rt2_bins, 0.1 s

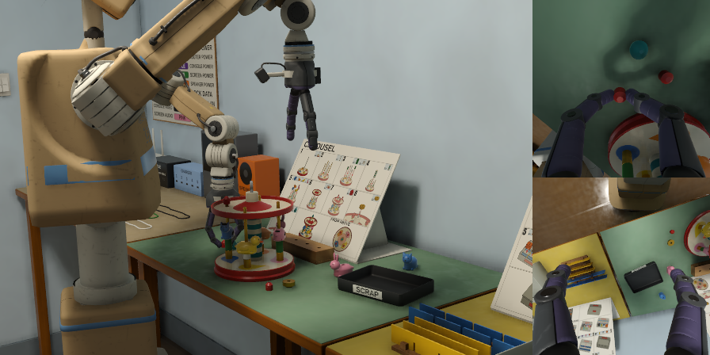R 389 -128 1160, 0 0 -100, 0 100 0, 126, tips 0 -74 146, 0 74 147. L 334 421 816, -1 0 -100, 99 -16 -1, 11, tips 0 13 146, 0 -15 147. Base. Camera -28 -1507 1356, 24 95 -18, 97 -25 -3

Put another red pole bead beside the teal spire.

0 128 128 128 128 128 128 0 128 128 128 128 128 128 128 128 123 128 128 128 255 128 128 128 128 128 128 128 128 128
